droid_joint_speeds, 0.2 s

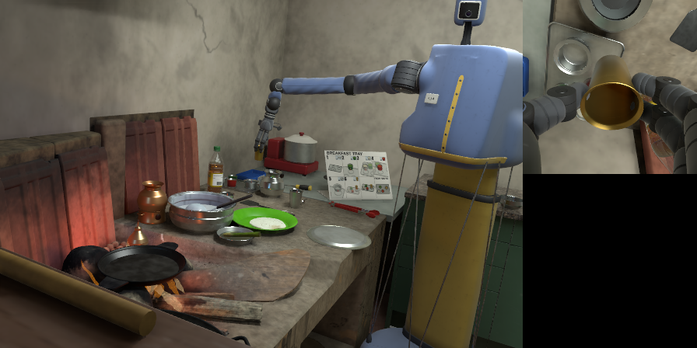R joints 105 117 -109 91 -74 -12 24, 284 -1008 271, 13 -15 -98, 78 63 1, 43, tips 0 -33 176, 15 31 178, -15 34 178. Torso joints 894. Base. Camera 1909 1068 748, -61 -76 -23, -79 60 8

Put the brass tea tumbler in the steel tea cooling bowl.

[0.04, -0.08, -0.28, -0.48, 0.32, 0.15, -0.38, 0.82, 0.000, 0.000, 0.000, 0.000, 0.000, 0.000, 0.000, 0.000, 0.000, -0.006, 0.000, 0.000, 0.00]
